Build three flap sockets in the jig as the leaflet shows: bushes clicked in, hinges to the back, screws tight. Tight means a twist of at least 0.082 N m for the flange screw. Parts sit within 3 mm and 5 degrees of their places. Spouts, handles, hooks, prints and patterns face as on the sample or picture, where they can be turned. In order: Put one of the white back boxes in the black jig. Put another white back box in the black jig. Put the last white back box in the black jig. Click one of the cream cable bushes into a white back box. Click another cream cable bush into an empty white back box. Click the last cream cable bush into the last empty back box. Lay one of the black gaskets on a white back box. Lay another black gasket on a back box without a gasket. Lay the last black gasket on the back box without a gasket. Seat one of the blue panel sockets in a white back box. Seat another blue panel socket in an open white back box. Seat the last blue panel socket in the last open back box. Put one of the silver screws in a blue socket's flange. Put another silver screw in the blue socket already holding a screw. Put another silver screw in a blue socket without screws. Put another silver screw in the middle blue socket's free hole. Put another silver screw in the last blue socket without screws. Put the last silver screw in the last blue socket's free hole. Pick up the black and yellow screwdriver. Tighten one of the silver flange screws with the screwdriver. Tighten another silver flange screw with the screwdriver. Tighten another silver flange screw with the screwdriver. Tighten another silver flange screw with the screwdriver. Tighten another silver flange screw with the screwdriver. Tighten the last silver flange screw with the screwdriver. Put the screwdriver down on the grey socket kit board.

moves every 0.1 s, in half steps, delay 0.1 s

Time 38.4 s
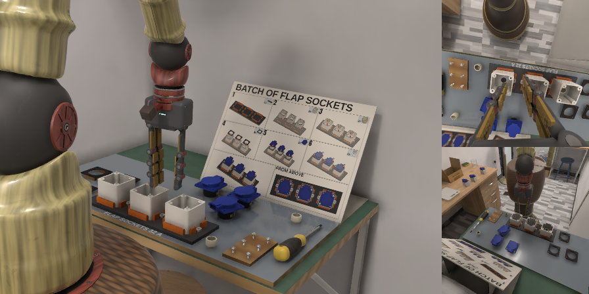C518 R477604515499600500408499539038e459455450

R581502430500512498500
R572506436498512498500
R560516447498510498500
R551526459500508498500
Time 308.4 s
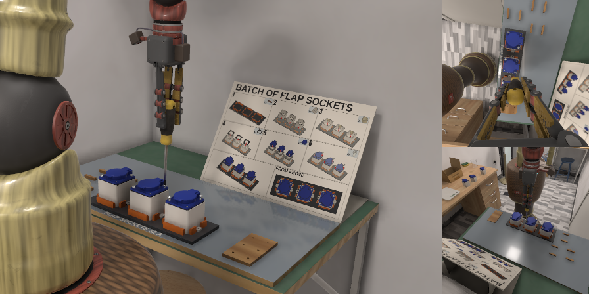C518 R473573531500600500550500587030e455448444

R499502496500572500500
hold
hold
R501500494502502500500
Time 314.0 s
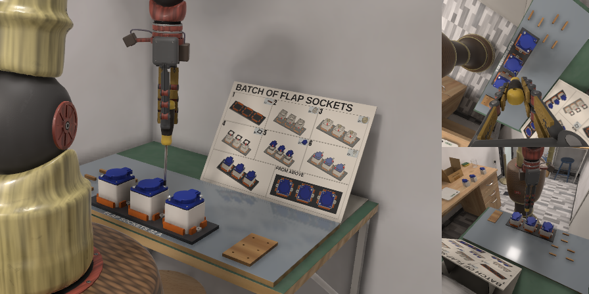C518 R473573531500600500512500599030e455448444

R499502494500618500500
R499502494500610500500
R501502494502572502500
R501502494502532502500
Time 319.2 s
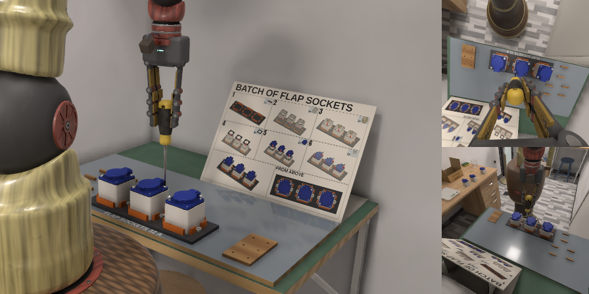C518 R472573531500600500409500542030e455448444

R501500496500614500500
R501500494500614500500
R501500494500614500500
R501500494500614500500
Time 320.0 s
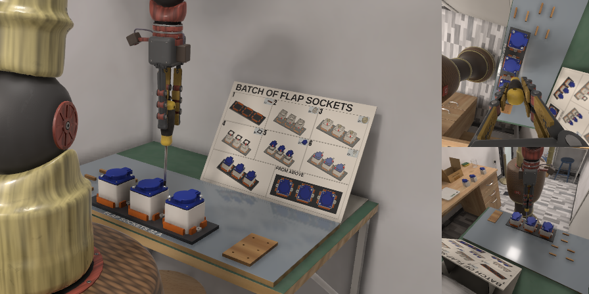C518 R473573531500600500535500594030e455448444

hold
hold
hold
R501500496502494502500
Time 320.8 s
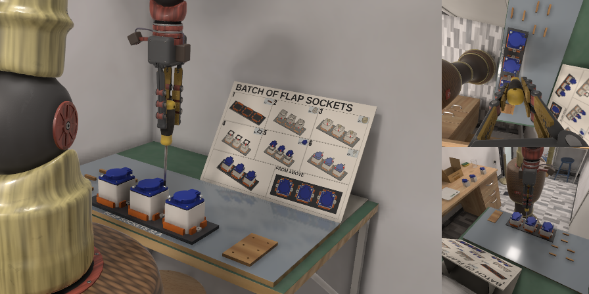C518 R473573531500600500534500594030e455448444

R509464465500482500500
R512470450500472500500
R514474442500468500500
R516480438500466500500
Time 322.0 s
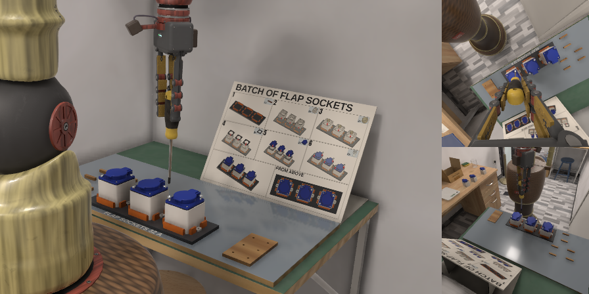C518 R477564513500600500446500584030e454439427

R499496496500394500500
R500496498500394500500
R500496498500394500500
R499496496500396500500
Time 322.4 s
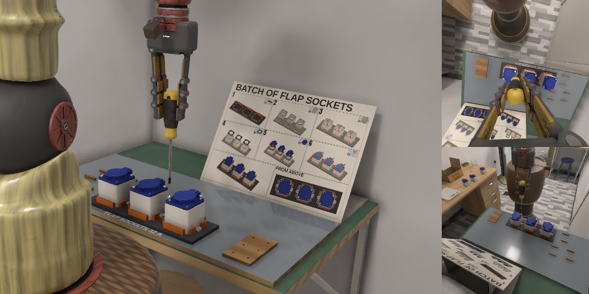C518 R477564513500600500403500526030e454439427

R497496496500396500500
R499496496502394500500
R499496496502394500500
R501496494500394500500
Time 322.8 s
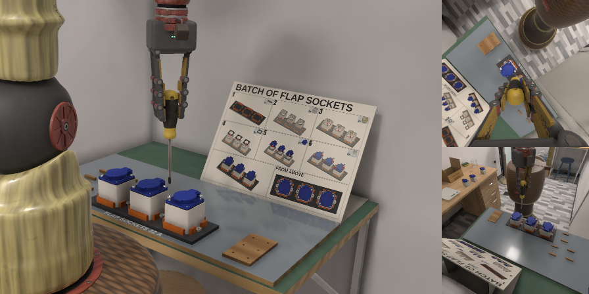C518 R476564513500600500411500454030e454439427

R499496494500396500500
R501496496500396500500
R501496496500394500500
R501496496500394500500
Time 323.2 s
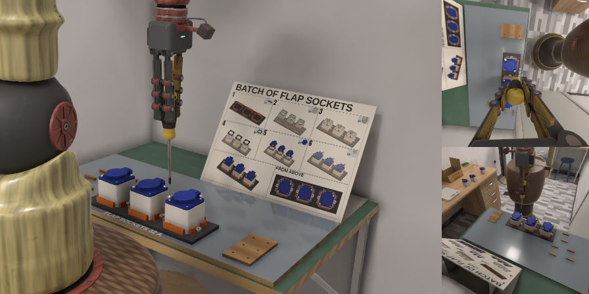C518 R476564512500600500465500406030e454439426

R501496496500402500500
R501496496500436500500
hold
hold
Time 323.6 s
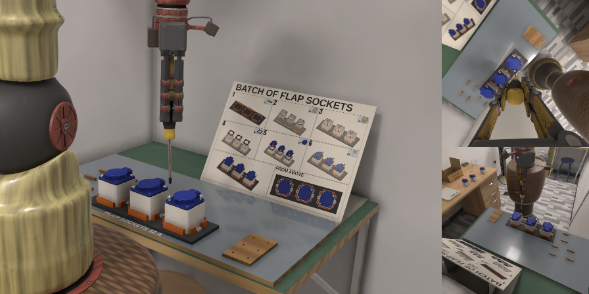C518 R476564512500600500521500402030e454439426

R499496496500500500500
hold
R502498498500494500500
R502502498500484500500
R502504498500472500500
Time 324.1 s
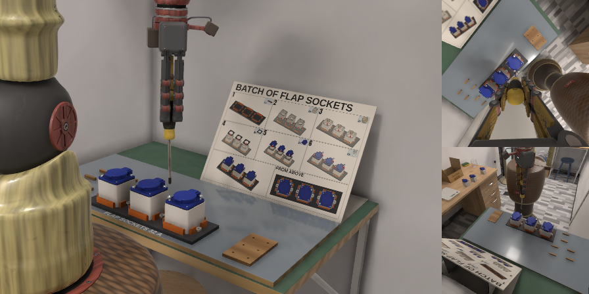C518 R476564512500600500524499403030e454439426

R501508496502466500500
R501508496502462502500
R501508496500462502500
R500506498500462500500
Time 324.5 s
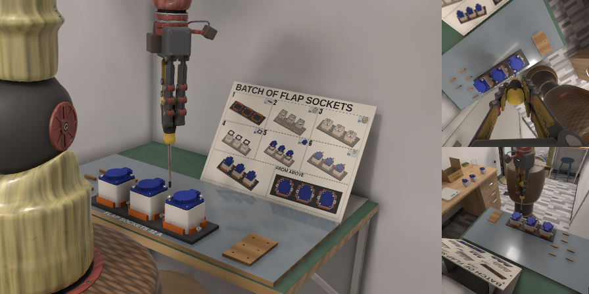C518 R476566512500600500546500411030e454440427

R500508498500462500500
R500510498500462500500
R501510496500462500500
R501508496502464500500
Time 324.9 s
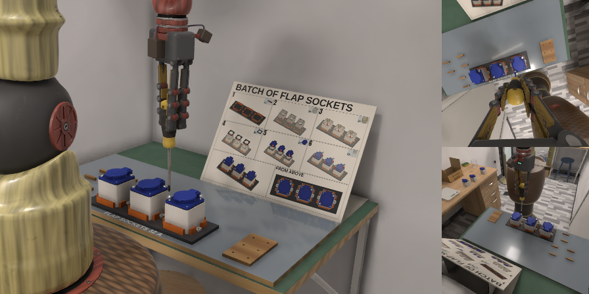C518 R476569512500600500568500427030e455441428

R501506496502466500500
R502506498500472500500
R502510498500484500500
R500510498500518500500
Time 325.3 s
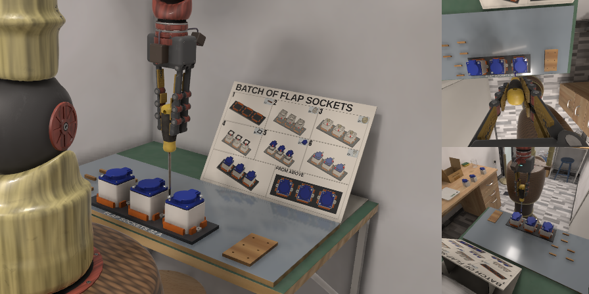C518 R477571512500600500583500444030e455441429

R499504496500566500500
R499502496500600500500
R499502496500614500500
R500502498500616500500
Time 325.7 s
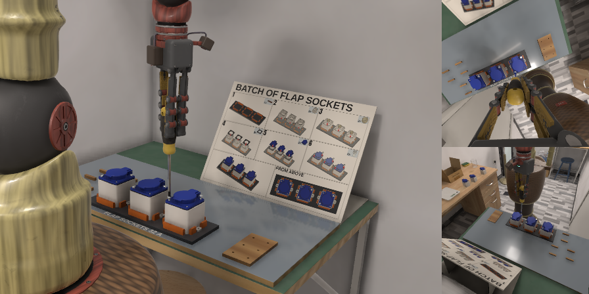C518 R476572513500600500548500412030e455442430

R500502498500616500500
R500502498500616500500
R500502498500618500500
R500502498500618500500
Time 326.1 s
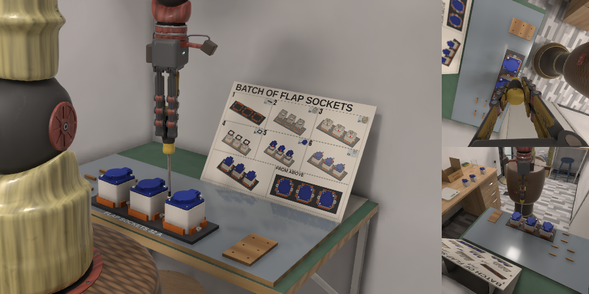C518 R476572513500600500470500405030e455442431

R502502498500616500500
R502502498500616500500
R502502498500616500500
R501502496500616500500
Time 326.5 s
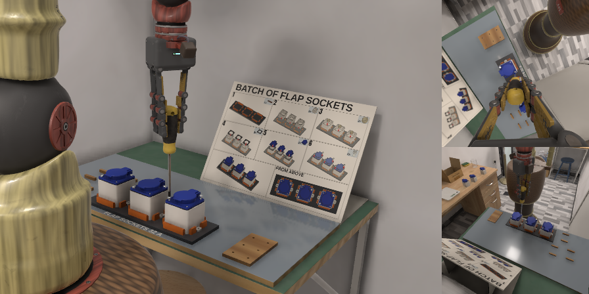C518 R476572513500600500410500456030e455442431

R503502495500616500500
R503502495502616500500
R503502495500616500500
R501500496500616500500
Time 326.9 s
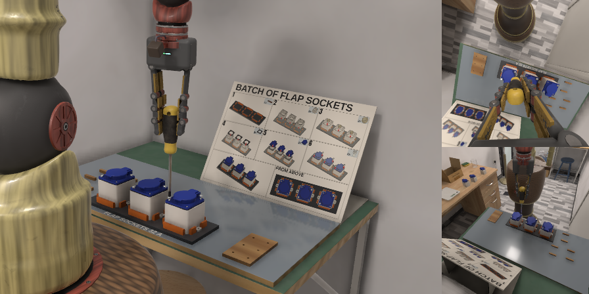C518 R477572513500600500406500534030e455442431

R501502496500616500500
R501502494500616500500
R503500493502616500500
R503502493502616500500
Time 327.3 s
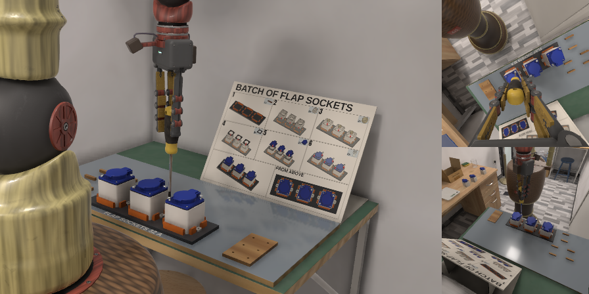C518 R477572513500600500459500591030e455442431

R501502494500616500500
R501502494500618500500
R501502494500618500500
R501502494500616500500
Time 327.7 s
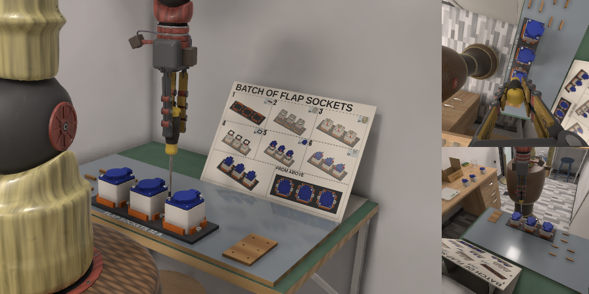C518 R477572513500600500538500593030e455442431

R499502494500616500500
R499502494500592500500
R499500494500550500500
hold
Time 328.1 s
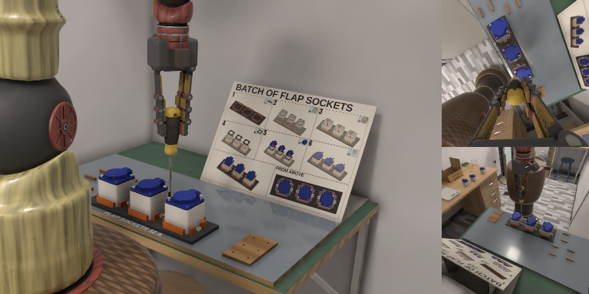C518 R477572513500600500588500547030e455442431

hold
hold
R501494496
R501490496500494500500
R502488498500456500500
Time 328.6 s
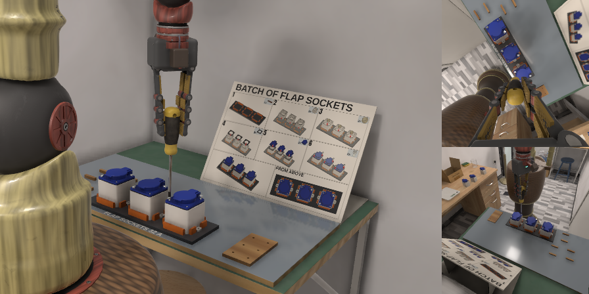C518 R477572513500600500589500545030e455442430

R500490498500414500500
R500494498500390500500
R500496500500386500500
R502496500500386500500
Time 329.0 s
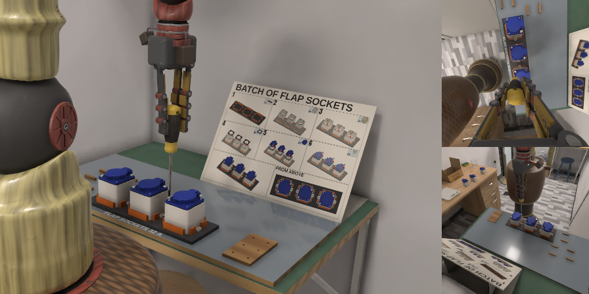C518 R477571513500600500557500582030e455441430

R502496500500386500500
R500496498500384502500
R500496498500384502500
R500496498500384500500
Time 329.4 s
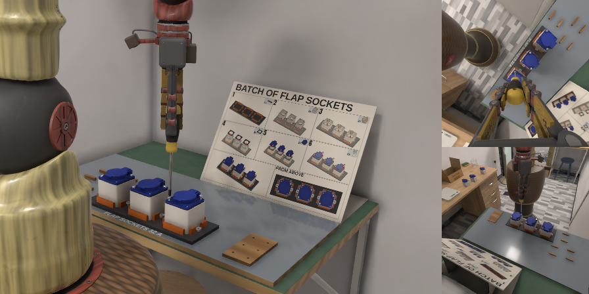C518 R477571513500600500481500598030e455442430

R500496498500386500500
R497496496500386500500
R497496496500386500500
R499498496500384500500
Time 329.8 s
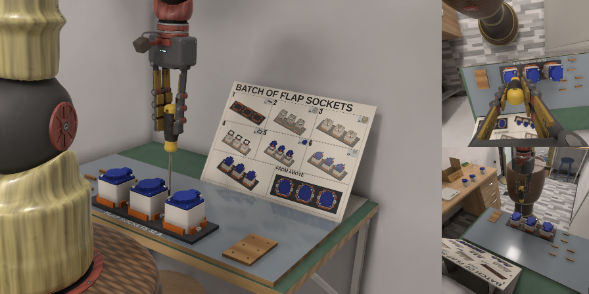C518 R477571513500600500416500554030e455442431

R499498496500384500500
R499496496500384500500
R499496496502386500500
R499496496500386500500
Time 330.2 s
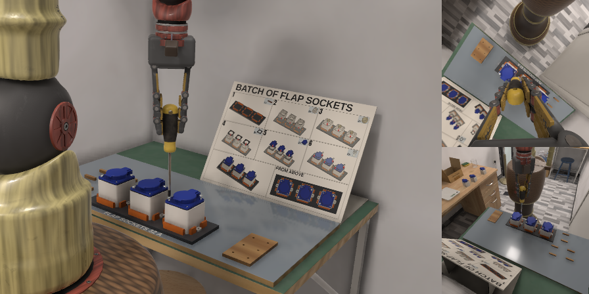C518 R476571513500600500403500476030e455442431

R499496494500386500500
R501496494500384500500
R501496494500384500500
R501496496500384500500
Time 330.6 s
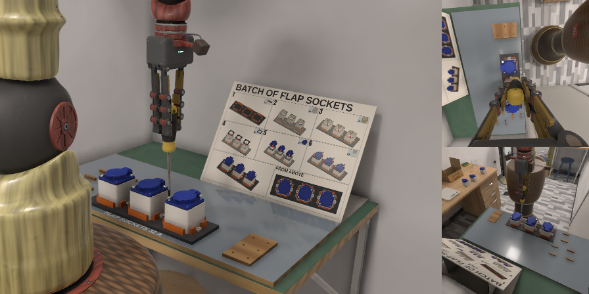C518 R476571513500600500450500413030e455441430

R501496496500386500500
R501496496500386500500
R501498496500392500500
R501502496500428502500
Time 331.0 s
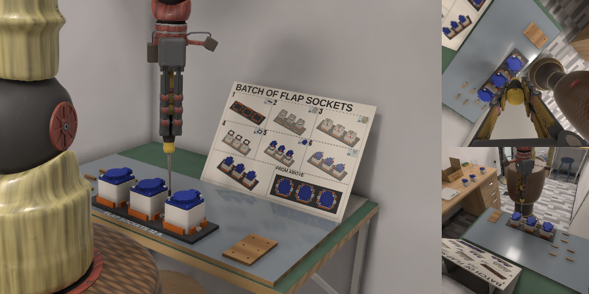C518 R476571513500600500528500404030e455441430

R501508496500478502500
R502506498500540500500
R500502498500586500500
R500502498500610500500
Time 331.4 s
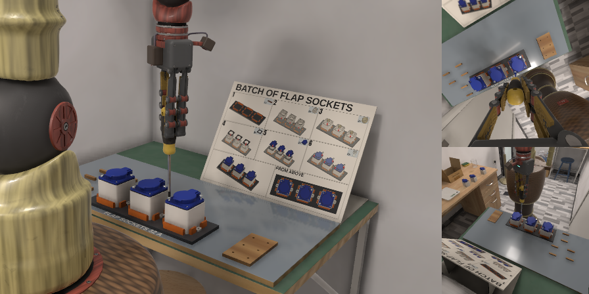C518 R476572513500600500547500412030e455442430

R500502498500616500500
R500502498500618500500
R500502498500618500500
R500502498500618500500
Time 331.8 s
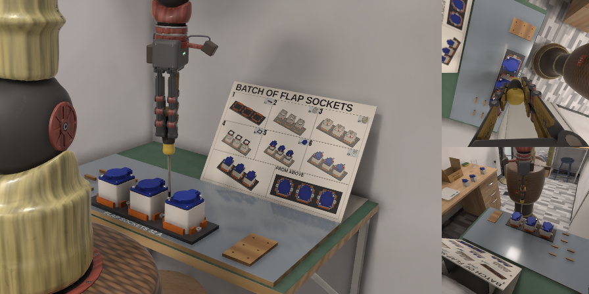C518 R476573513500600500472500404030e455442431

R500502498500616500500
R502502498500616500500
R502502498500616500500
R502502498500618500500
